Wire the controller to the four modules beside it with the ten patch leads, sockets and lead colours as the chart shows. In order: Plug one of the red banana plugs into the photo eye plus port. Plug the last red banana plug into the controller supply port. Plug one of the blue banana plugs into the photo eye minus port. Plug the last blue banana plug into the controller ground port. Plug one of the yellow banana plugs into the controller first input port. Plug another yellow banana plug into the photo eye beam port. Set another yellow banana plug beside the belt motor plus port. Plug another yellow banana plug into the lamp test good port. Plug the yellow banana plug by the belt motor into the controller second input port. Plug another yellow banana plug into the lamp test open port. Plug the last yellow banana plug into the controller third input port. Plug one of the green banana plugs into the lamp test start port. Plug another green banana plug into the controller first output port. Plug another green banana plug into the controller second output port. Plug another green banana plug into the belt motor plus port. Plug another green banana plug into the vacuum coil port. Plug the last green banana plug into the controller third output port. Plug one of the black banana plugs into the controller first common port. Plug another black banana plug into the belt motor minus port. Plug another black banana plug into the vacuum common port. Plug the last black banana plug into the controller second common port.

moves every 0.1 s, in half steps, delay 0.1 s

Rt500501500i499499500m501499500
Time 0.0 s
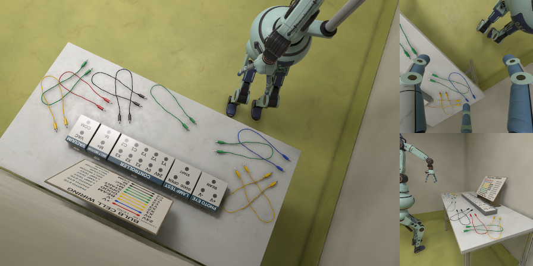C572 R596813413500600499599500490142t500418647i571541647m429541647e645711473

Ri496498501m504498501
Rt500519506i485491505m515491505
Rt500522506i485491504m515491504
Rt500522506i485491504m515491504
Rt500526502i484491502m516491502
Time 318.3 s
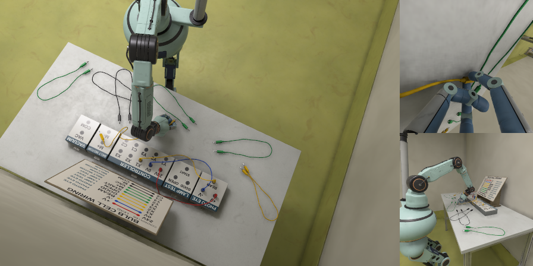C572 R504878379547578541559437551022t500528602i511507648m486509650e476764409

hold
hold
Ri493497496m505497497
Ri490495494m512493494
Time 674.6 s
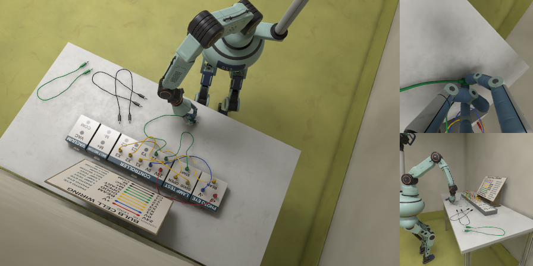C572 R529878385550583475573444462020t500528602i507503641m483507647e530750424

Rt500500499i506503499m493504499
Ri508505501m497502500
Rt500500501i509506504m501501500
Ri506504504m503500500
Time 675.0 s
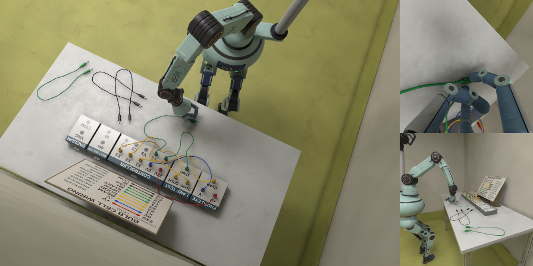C572 R529878385550583475573444462031t500528600i515508642m477511646e530750424

Rt500500502i503502503
Ri501501502m502500500
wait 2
R497502497500488500500
R496504496500478500500
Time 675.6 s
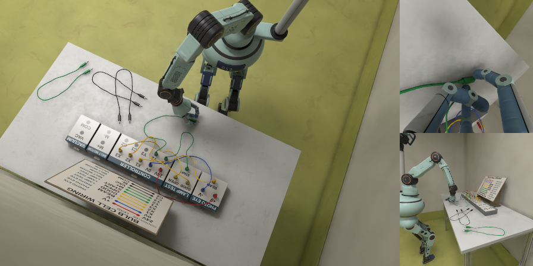C572 R529878385551583476574444463033t500528602i520512646m480511646e530750423

R494504494500474500500
R496504496500474500500
R497502497500484500500
hold
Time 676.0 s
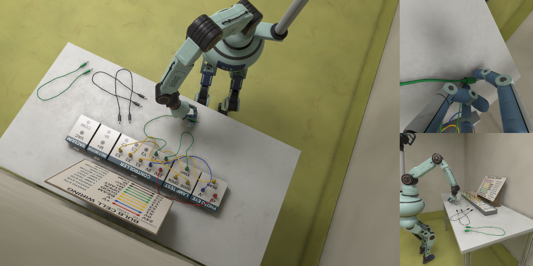C572 R528879384554583485580444477033t500528602i520512646m481511646e530753421

hold
hold
Ri494496501m506496501
Ri487493494m513492493
Ri487492493m513492493
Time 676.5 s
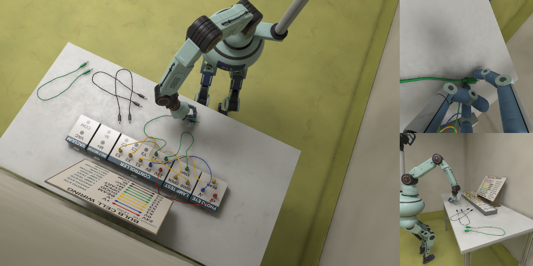C572 R528879384554583486580444478032t500528602i519511647m481511647e530753421

Ri487493492m510494494
Ri487494492m508497496
Ri487495492
hold
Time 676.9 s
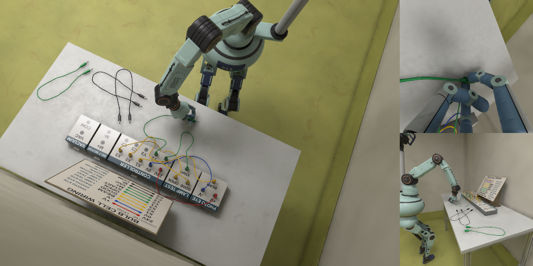C572 R528879384554583486580444478019t500528602i511504642m489504643e530753421

Rt500500498i488497493
Rt500500497
hold
hold
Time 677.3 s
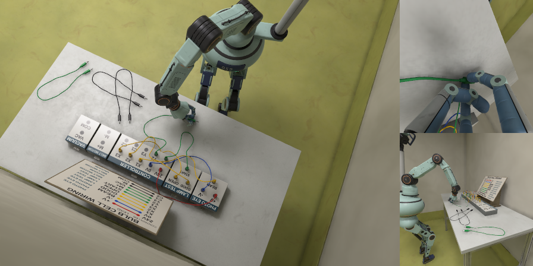C572 R528879384554583486580444478018t500528600i511504642m488504643e530753421

hold
R500486500
R500470500
R500458500
R500452500
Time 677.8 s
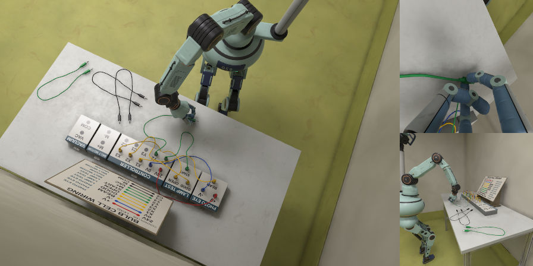C572 R528876384554583486580444478018t500528599i510503641m488503643e531751422

R500450500
R500454500
R499472499
hold
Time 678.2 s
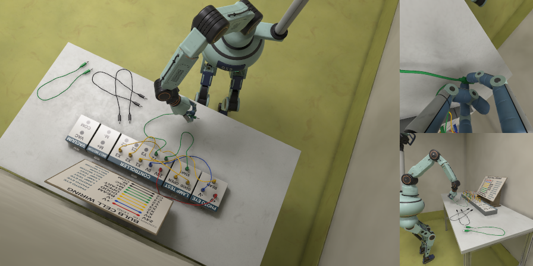C572 R528865384554583485580444478018t500528599i510503641m488503643e535744426

hold
hold
R501490501503498514500
R503482503505496530500
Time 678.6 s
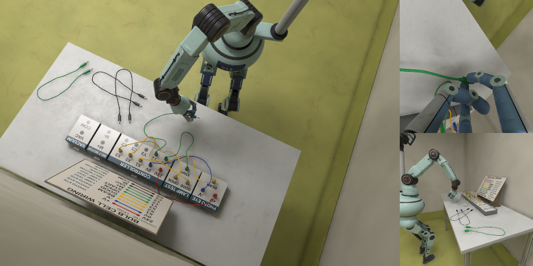C572 R527864384553583486580445477018t500528599i510503642m488503643e537742426

R504478504505494535500
R504480504505494535500
R501480504506496537500
R501482504506494537500
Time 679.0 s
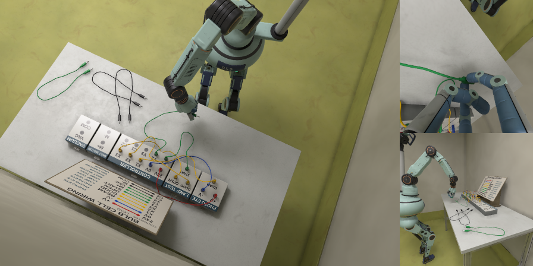C572 R528860385533594490591465479018t500528599i510504642m488503643e546734429

R504482504506494537500
R503482503506494537500
R503484503506496534500
R503486503506496534500
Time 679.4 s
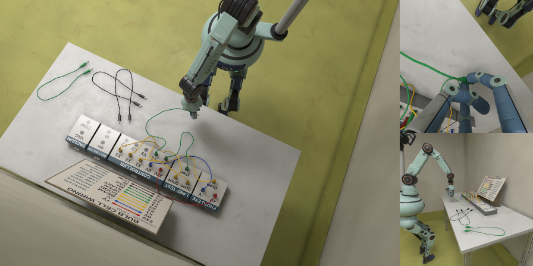C572 R527856386507600495598493482018t500528599i510504642m488503643e557727433

R503486503506494537500
R503484503506494537500
R504484504505496535500
R503486503505496535500
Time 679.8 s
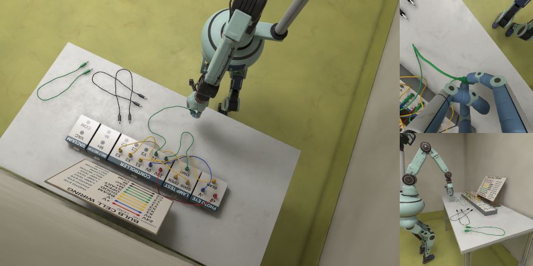C572 R527853387480598499597520486018t500528599i510504642m488503643e565723435

R503486503506494537500
R501486504506494537500
R501486504506496537500
R501486501506496537500
